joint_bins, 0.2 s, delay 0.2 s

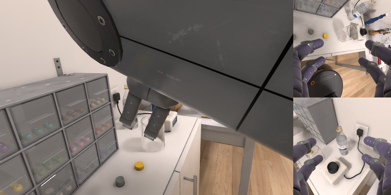R joints 7 41 0 119 77 -59 69, 698 -218 279, 60 69 -41, 70 -70 -14, 101, tips 22 -64 176, 22 56 176, -22 56 176, -22 -56 176. L joints -13 53 19 119 -92 73 -76, 549 252 265, 44 -58 -69, -13 -80 58, 88, tips 22 58 176, 22 -49 176, -22 -49 176, -22 49 176. Torso joints 690. Camera 408 547 390, 44 -84 -32, -89 -44 -7

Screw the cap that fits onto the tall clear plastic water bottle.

121 116 119 128 108 147 127 164 128 126 128 128 134 128 128 134 128 128 122 128 166 117 93 117 104 150 179 105 128 122 128 128 128 128 128 128 128 128 128 128 129
